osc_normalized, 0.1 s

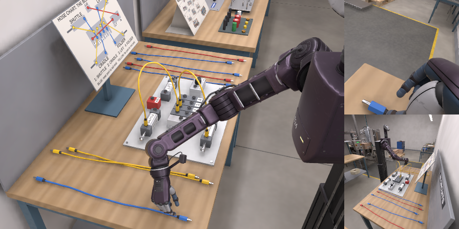R 426 -22 913, -43 4 -90, 25 97 -7, 12, tips 12 22 104, 13 56 105, 6 37 62, -8 34 56, -18 33 50. Base. Camera 400 625 1839, 4 -77 -64, -100 -5 -1

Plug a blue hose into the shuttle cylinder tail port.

[0.005, 0.005, -0.004, 0.000, 0.000, 0.000, 0.71, 0.000, 0.000, 0.000, 0.000, 0.000, 0.000, 0.000, 0.000, 0.000, 0.000, 0.000, 0.000, 0.000, 0.000, 0.000, 0.000, 0.000, 0.000]
